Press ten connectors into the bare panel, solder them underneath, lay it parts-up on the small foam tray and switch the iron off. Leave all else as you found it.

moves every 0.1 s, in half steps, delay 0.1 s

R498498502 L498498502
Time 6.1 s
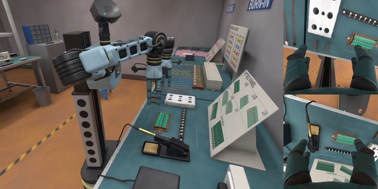C526 R509577407500600500504500600112t519434631i519566631m481566631r481434631e444537371 L533589479500600500496500400112t519566631i519434631m481434631r481566631e519545554

R498494502 L498494502
R498480502e500482500 L498480502e500482498
R498462502e500464500 L498462502e500466498
R498446502e500448500 L498446502e500450498
R496436504e500442502 L498438502e500444498
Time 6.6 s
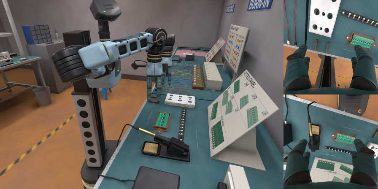C526 R509571407500600500504500600112t519434631i519566631m481566631r481434631e443532371 L533583479500600500496500400112t519566631i519434631m481434631r481566631e519540554

R496440504e500444502 L498442502e500446498
R498446502e502448500 L498446502e500450498
R498454500e502452498 L498454502e500452500
R498466502e502462498 L498466502e502460500
hold
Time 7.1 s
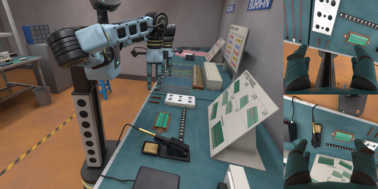C526 R509560406500600500504500600112t519434631i519566631m481566631r481434631e444520371 L533572479500600500496500400112t519566631i519434631m481434631r481566631e519529554

hold
R498498502
hold
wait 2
B500500497
B498501485
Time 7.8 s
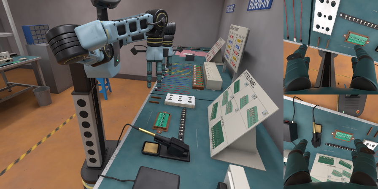C526 R509559406500600500505500600112t519434631i519566631m481566631r481434631e443520371 L533572479500600500496500400112t519566631i519434631m481434631r481566631e519528553

B496502467
B495502452
B494502443
B493503441
B494503447
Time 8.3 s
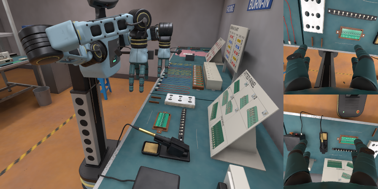C526 R489559395500600500522500598112t519434631i519566631m481566631r481434631e418520372 L525572463500600500478500402112t519566631i519434631m481434631r481566631e525528539

B496502460
L502500506 B498501478
hold
hold
hold
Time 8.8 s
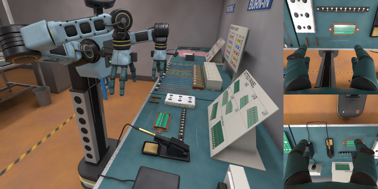C526 R481559392500600500529500596112t519434631i519566631m481566631r481434631e408519374 L522572456500600500471500404112t519566631i519434631m481434631r481566631e527528532

hold
L496498504500498500500t500499500i500501500m500501500r500499500
L499502510500490500500t500488500i500512500m500512500r500488500
L503508520500480500500
L504514528500470500500t500489500i500511500m500511500r500489500
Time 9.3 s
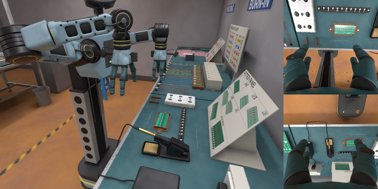C526 R480559392500600500529500596112t519434631i519566631m481566631r481434631e408520374 L522572458500600500476500403098t519557631i519442632m481442632r481558632e527528533

L502516534500462500500t500489500i500511500m500511500r500489500
L504516538500456500500t500489500i500511500m500511500r500489500
L504516540500454500500t500489500i500511500m500511500r500489500
L504516538500454500500t500489500i500511500m500511500r500489500
L504518538500456500500t500496500i500510500m500510500r500489500
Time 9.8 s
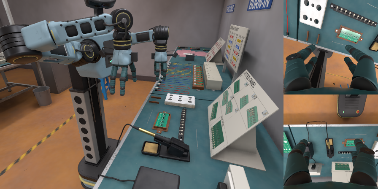C526 R480559392500600500529500596112t519434631i519566631m481566631r481434631e408520374 L523576465500600500509500400067t519541631i519457632m481457632r481543631e529529541

L504518538500456500500t500496500i500504500m500504500r500496500
L504518540500456500500t500497500i500504500m500504500r500496500
L504516540500454500500t500496499i500505499m500505499r500496499
L504518538500454500500t500490498i500516497m500516497r500484497
L504518538502456500500t500497499i500505499m500505499r500495499
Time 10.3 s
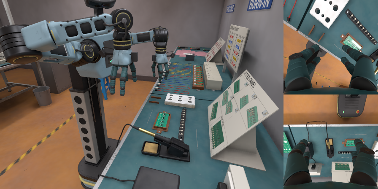C526 R481559392500600500529500596112t519434631i519566631m481566631r481434631e408520374 L524580474501600499543499410050t519533631i519468631m481468631r481533631e529531550

L504518538502456500500t500502500i500497500m500497500r500502500
L504516538500456502500i500493501m500493501r500507501
L504516538500456500500t500503501
L506518538500454500500
L504518540500454500500
